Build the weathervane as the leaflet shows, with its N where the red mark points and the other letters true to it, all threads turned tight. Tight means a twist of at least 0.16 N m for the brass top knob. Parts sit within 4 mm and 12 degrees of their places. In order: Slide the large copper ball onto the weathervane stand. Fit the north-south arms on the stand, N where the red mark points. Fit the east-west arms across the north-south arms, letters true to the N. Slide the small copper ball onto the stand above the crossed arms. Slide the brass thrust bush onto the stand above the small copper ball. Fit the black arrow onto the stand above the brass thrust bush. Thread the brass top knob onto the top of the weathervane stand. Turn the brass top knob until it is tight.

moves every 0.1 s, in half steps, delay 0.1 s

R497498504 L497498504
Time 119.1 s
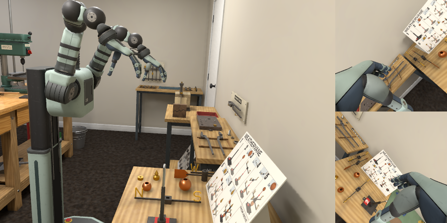C513 R464521481500600499600500498080t513490603i518589604m503590605r489590602e406476533 L486536569500600500400500502081t513510603i518411604m503411605r489410602e423484626

hold
Ri501500500r500491501
Rm501500500r500464495
Ri502500500m502500500r502446473
Rr502456456
Rr502479460
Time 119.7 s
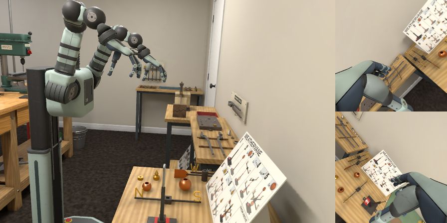C513 R464521481500600499600500498080t513490603i519589604m504590605r489554597e406476533 L486536570500600500400500502081t513510603i518411604m503411605r489410602e423484626

hold
hold
R499502503i500499501r500501497 L498500505
R507516505502502499500t500503501i500494501m500496500 L503504523
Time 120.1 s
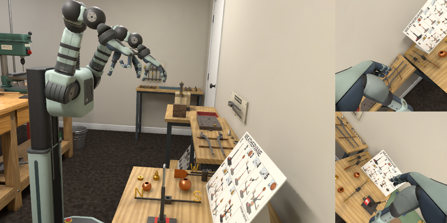C513 R464521481500600499600500498080t513489603i520589604m505590605r491533557e406476533 L486536570500600500400500502081t513510603i518411604m503411605r489410602e423484626

R521534510504504500500t500505501i500494501m500495500 L507510546500502500500
R532552515504504500500i500496500m500495500 L514514569500504500500
R540566518506504499500t500504501i500501499m500496500 L518518585500504500500
R546576520509506500500t500506501i500504499m500498500 L519520596500504500500
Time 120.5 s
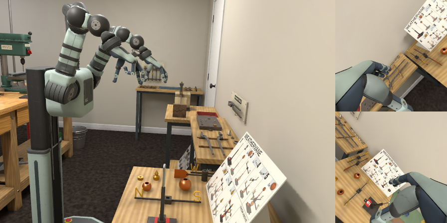C513 R470530483500600503600500495075t513494604i519580607m505585605r491534555e413479534 L488539581500600500400500504081t513510603i518411604m503411605r489410602e425484639

R547580519509506500500t500516502i500499500m500493500r500500498 L518520598500506500500
R546582517510506497500t500500499i501505498m500499500r500499500 L518520598500506500500
R546582517510508497500t500499500m500499500 L519522600500504500500
R546582517509508500500t500492499i501504498m500503500r500500501 L517522601500504500500e502526584
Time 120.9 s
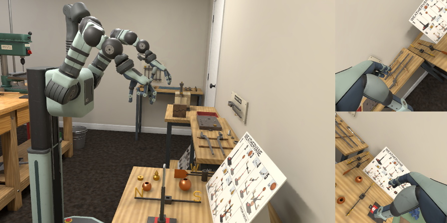C513 R480546487501600510600500492062t513504606i519578607m505580605r491534554e421482534 L492543599500600500400500508081t513510603i518411604m503411605r489410602e426485654

R547582519509506500500i500503498 L517522601500506500500e501530582
R550582520510506497500i500502498e555542490 L519522602e495532576
R549582518510508497500i500503498 L519522600500504500500
R548582516508506498500i500503498 L518522598500506500500
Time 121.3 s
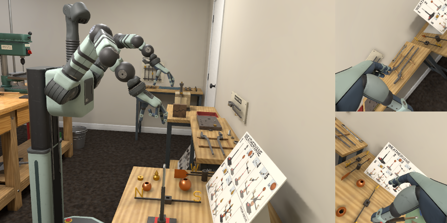C513 R493567491502598518599501486072t513496605i520579607m505583605r491534555e436493531 L497549624500600500401500511081t513510603i518411604m503411605r489410602e424493677

R548582516508506498500i500503498 L518520598502506499500
R546582517510508497500i500503498 L518520598502504499500
R548582516509508496500i500504498 L517520597500504500500
R548582516509506496500i501504498 L516520590500504500500
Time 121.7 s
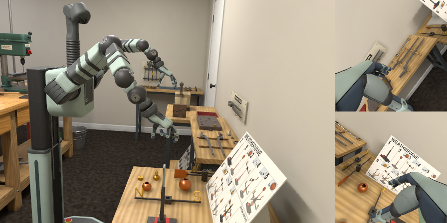C513 R503584495504597524598501481072t513496605i519579607m505583605r491534555e443500528 L501553644500600500401500515081t513510603i518411604m503411605r489410602e421499687

R548584516510506497500i501504498 L517518583500504500500
R550582515510506497500i501504498 L512516570500504500500
R547582514508508498500i500503498 L509512554
R541576515507508496500i500503498e530570492 L506508539
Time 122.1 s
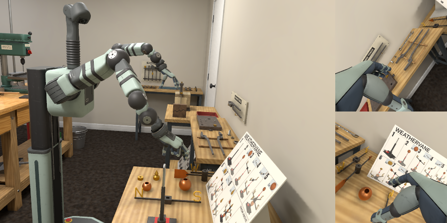C513 R515602499507595531597501477072t513496605i520579607m505583605r491534555e451514523 L505557662500600500402500518081t513510603i518411604m503411605r489410602e418506694

R535568516507504496500i500503498e524568495 L503504528
R525560514504502498500i500504498 L498502514500502500500
R515550513502502499500i500504498
R507536510i500504498
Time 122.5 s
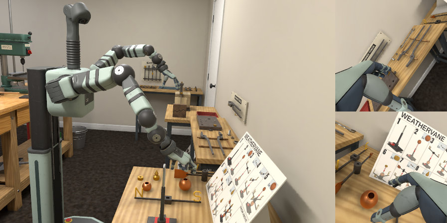C513 R524620503509593536596501473072t513496605i519579607m505583605r491534555e457530521 L507559669500600500402500519081t513510603i518411604m503411605r489410602e418508696

R502524508i501504498
R498510505i501503498
Ri501503498
Ri500503498
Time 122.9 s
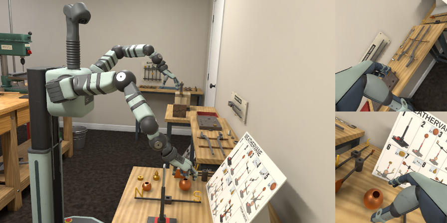C513 R525624505510593536596501473072t513496605i520579607m505583605r491534555e458532522 L507559669500600500402500519081t513510603i518411604m503411605r489410602e418508696

Ri500504498
R497500499i500504498
Ri500504498
Ri500504498 L496498497
Ri500503498 L496496497
Ri500503498
Ri501503498
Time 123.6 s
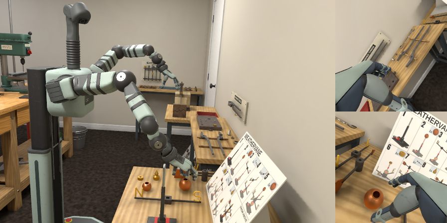C513 R525624505510593536596500473072t513496605i519579607m505583605r491534555e458533522 L507559668500600500402500519081t513510603i518411604m503411605r489410602e418507696

Ri501504498
Ri501504498
R502508504i500504498
R507526510i500504498
R510538515501500497500i500504498
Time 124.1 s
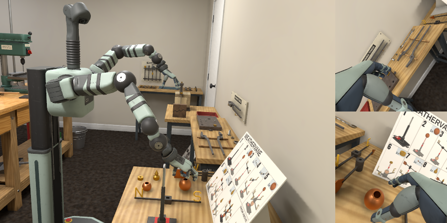C513 R526627506510593536596501473072t513496605i520579607m505583605r491534555e458535522 L507559668500600500402500519081t513510603i518411604m503411605r489410602e418507696

R508542516i500503498
R505540515t500502500i500505498m500497500
R502530513t500504500i500501498m500495500
R499518507i501498498
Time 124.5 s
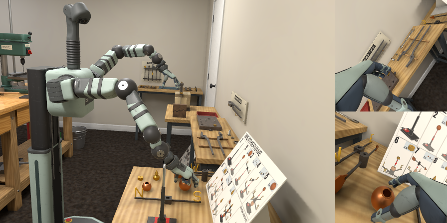C513 R527636509511593536596500473070t513498605i519581607m505580605r491534555e459542522 L507559668500600500402500519081t513510603i518411604m503411605r489410602e418507696

Rt500503500
Rt500505500i500504500m500496500
R497498499t500499500i500500499m500499500
Rt500502500i500495500m500496500
Rt500504499i500491499m500494500
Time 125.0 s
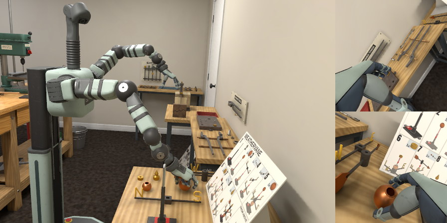C513 R527637510511593536596500473064t513502605i520581606m505576605r491534555e459543522 L507559668500600500402500519081t513510603i518411604m503411605r489410602e418507696

Rt500509500i500491500m500490500
Rt500510500i500490500m500490500
Rt500509500i500495500m500495500
Rt500499500i499500500m500499500
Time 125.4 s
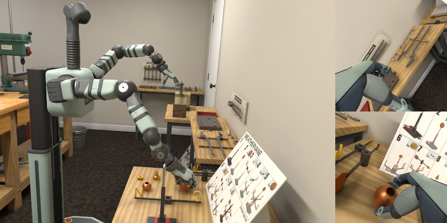C513 R527637510511593536596500473048t513507605i520569605m505568605r491534555e459543522 L507559668500600500402500519081t513510603i518411604m503411605r489410602e418507696

Rt500508500i499497500m500496499r500500499
Rt501516498i499492499m500492498r500500497
Rt501523497i500489499m500489497
Rt501521497
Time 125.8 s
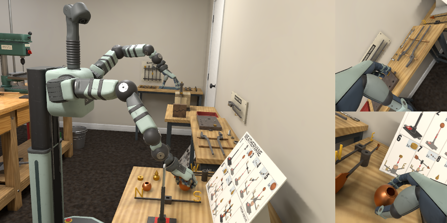C513 R527637510511593536596500473046t513509605i520568605m505567605r491534553e459543522 L507559668500600500402500519081t513510603i518411604m503411605r489410602e418507696

Rt501522496i499488498m500488497r500500498
Rr500500498
Rr500500498
Rr500500498
hold
Ri499490499r500501498
R497496499
R496496500
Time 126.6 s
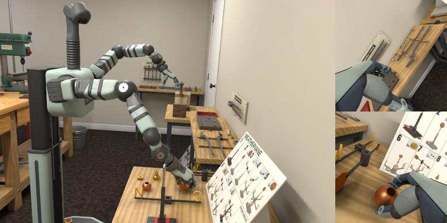C513 R527637510511593536596500473045t512509605i520567605m505566605r491534549e459543522 L507559668500600500402500519081t513510603i518411604m503411605r489410602e418507696

Rr500501498
R497496499
hold
hold
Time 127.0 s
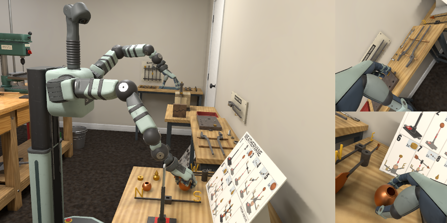C513 R527637510511593536596500473045t513509605i520567605m505567605r491536547e459542522 L507559668500600500402500519081t513510603i518411604m503411605r489410602e418507696

R497474499
R496450497
R493430486500502500500
R487420469500504500500
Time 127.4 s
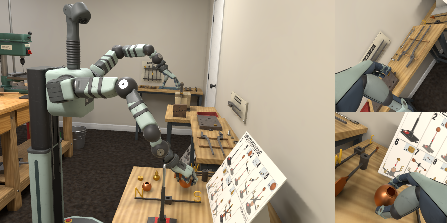C513 R527630509511593536596500473045t513509605i520567605m505567605r491536547e458535523 L507559668500600500402500519081t513510603i518411604m503411605r489410602e417507696

R479420448500506500500
R472426431501508502500
R471430423503508501500e481464467
R472432422502508499500e480470465 Le507506501
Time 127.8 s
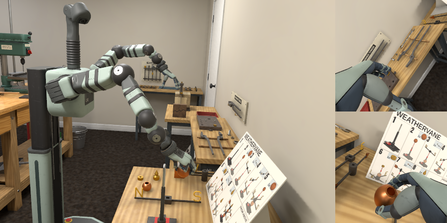C513 R523615498512593535595500468045t513509605i520567605m505567605r491536547e455525519 L507559669500600500402500519081t513510603i518411604m503411605r489410602e417507696

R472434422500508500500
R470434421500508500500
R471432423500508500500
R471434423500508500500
